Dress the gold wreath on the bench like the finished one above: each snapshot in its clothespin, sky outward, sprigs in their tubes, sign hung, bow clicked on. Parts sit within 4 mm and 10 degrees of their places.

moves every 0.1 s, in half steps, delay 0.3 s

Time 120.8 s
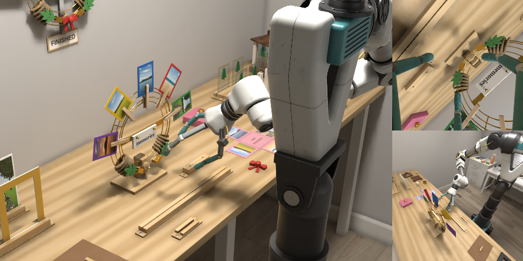C527 R497705619440575526427435520105t500441699i551530699m449529699e627628610

R573510532504454480500t500512500i490494500m510494500
R572508533504456480500t500512500i490494500m510494500
R573508532504456480500t500512500i490494500m510494500
R573510532504456480500t500502500i497498500m502498500
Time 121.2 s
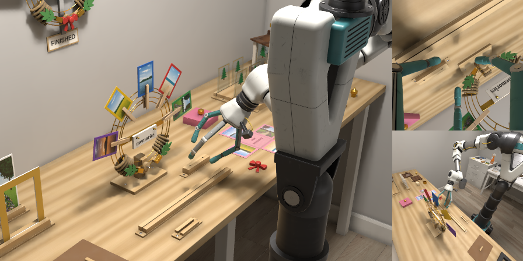C527 R510708623444582512417444498074t500457700i538522699m463522699e630606619

R573510532503454479500t500507498i491495498m508495498
R572510530503454479500t500503500i497498500m503498500
R572510527503454479500t500504499i496498499m504498499
R571512526503454479500t500508499i491495498m509495498
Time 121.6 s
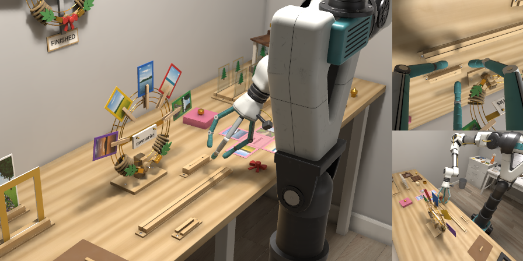C527 R522710629452588501415454475048t500471700i527515700m474515699e630592623

R571512526504454480500t500501500i498499500m501500500
R569510524504452480500t500504499i494496499m506497499
R572510525504452478500t500495501i505503502m495503502
R568512526503454479500t500496501
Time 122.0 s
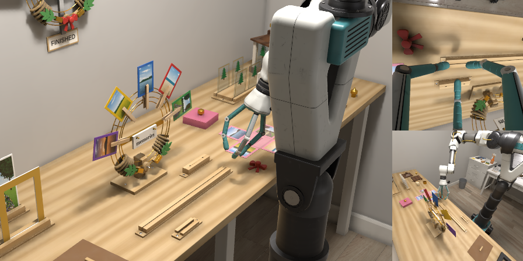C527 R535713634464593491420464452034t500476698i520512698m480512698e630586624

R562512525504458480500
R549520529502464485500
R530532535502474487500
R511542533502484493500
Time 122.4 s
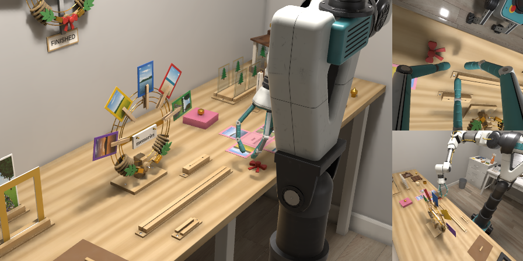C527 R548716638478596485432474431036t500475699i521512699m479512699e630585624

R497542530502492496500
R493530522
hold
R497504503
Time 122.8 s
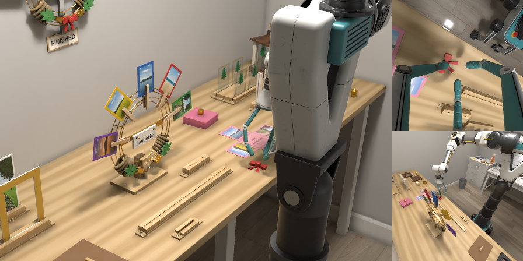C527 R555721644488598483444479420039t500474699i522513700m478513699e628591624

hold
hold
R498510501
R497522503503500500500
